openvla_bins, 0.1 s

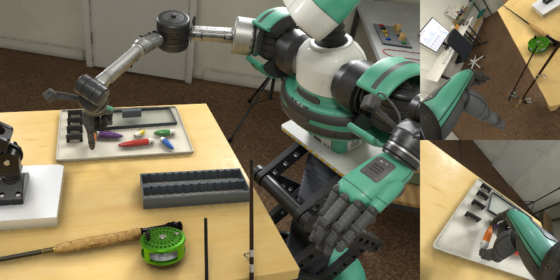R -327 -6 1211, -9 85 51, -14 -52 84, 39, tips 15 11 125, 15 86 125, 6 44 65, -10 41 59, -21 41 53. L 217 140 697, -8 86 51, 87 -19 45, 96, tips 15 12 123, 21 -106 124, 4 -106 125, -13 -107 122, -28 -104 102. Base. Camera 1428, 9 -85 -52

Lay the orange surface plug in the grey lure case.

138 123 114 130 114 119 63 128 128 128 128 128 128 128 129 128 128 128 128 128 129 128 128 128 128 128 128 128 255 128 128 128 128 128 128 128 128 128 128 128 128 128 128 128 128 128 128
